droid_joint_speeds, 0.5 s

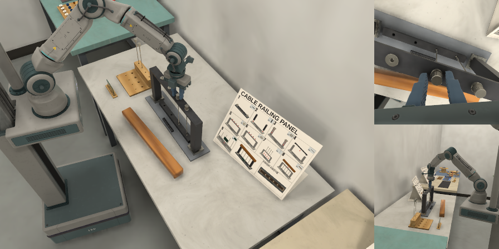R joints -13 46 -42 89 34 59 104, 609 -140 243, 0 -1 -100, 62 -79 0, 28. Torso joints 605. Base. Camera 350 -1079 1220, 19 60 -77, 95 -31 0

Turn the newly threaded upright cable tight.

[0.32, -0.14, 0.52, -0.01, -0.43, -0.12, -1.88, 0.74, 0.000, 0.000, 0.000, 0.000]
